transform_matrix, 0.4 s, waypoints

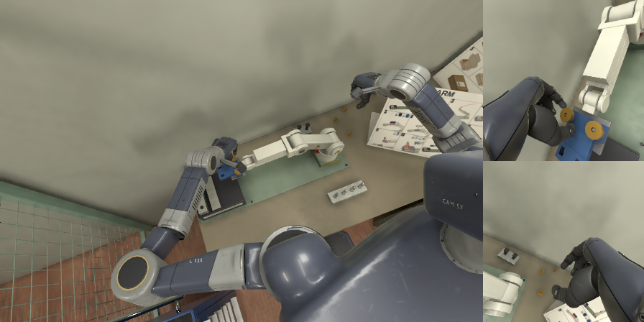R 474 -215 364, 1 0 -100, 99 -17 1, 19, tips 14 23 124, 15 71 126, 7 43 74, -9 40 66, -22 39 59. L 476 250 283, 0 1 -100, -78 62 1, 17, tips 15 -24 124, 15 -70 125, 6 -43 73, -10 -40 65, -22 -39 59. Base. Camera 98 245 1065, 41 -3 -91, -34 -93 -13
right matrix: 0.166 0.986 0.006 0.474 0.986 -0.166 0.000 -0.215 0.001 0.006 -1.000 0.364; gripper: 0.019; thumb: 0.014 0.023 0.124; index: 0.015 0.071 0.126; middle: 0.007 0.043 0.074; ring: -0.009 0.040 0.066; little: -0.022 0.039 0.059
left matrix: -0.620 -0.784 -0.004 0.476 -0.784 0.620 0.006 0.250 -0.002 0.007 -1.000 0.283; gripper: 0.017; thumb: 0.015 -0.024 0.124; index: 0.015 -0.070 0.125; middle: 0.006 -0.043 0.073; ring: -0.010 -0.040 0.065; little: -0.022 -0.039 0.059
base: 0.000 0.000 0.000

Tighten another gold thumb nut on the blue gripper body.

right matrix: 0.166 0.986 0.007 0.474 0.986 -0.166 0.001 -0.215 0.002 0.007 -1.000 0.364; thumb: 0.015 0.023 0.124; middle: 0.006 0.043 0.074; ring: -0.009 0.040 0.065; little: -0.021 0.039 0.059
left matrix: -0.157 -0.987 -0.009 0.475 -0.988 0.157 0.002 0.249 -0.001 0.009 -1.000 0.283; index: 0.015 -0.069 0.125; middle: 0.006 -0.044 0.074; little: -0.021 -0.040 0.060
base: 0.000 0.000 0.001
